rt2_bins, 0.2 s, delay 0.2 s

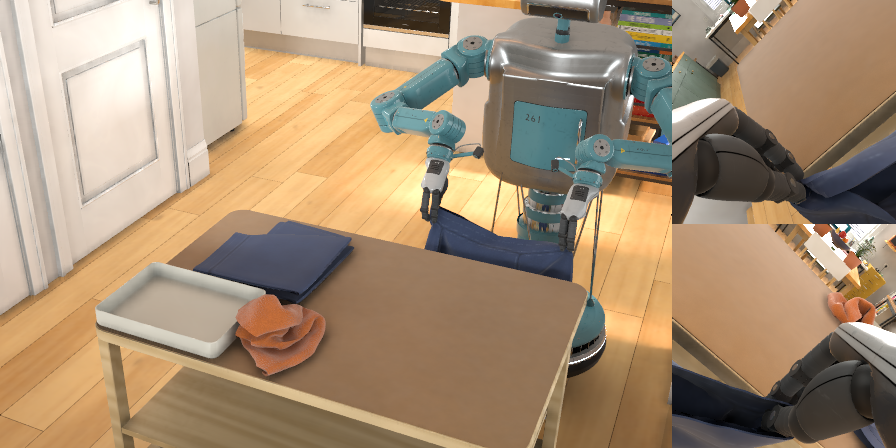R 634 -165 862, 9 0 -100, 100 -1 9, 0, tips 14 40 125, 21 51 126, 4 51 125. L 635 158 862, 9 0 -100, -100 0 -9, 0, tips 15 -44 125, 22 -58 126, 4 -54 126. Base. Camera 2410 393 1829, -80 -37 -47, -42 91 0

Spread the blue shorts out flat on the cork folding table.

0 128 128 128 128 128 128 255 128 128 128 128 128 128 128 128 128 128 128 128 128 128 128 255 128 128 128 128 128 128 128 128 128 156 128 128
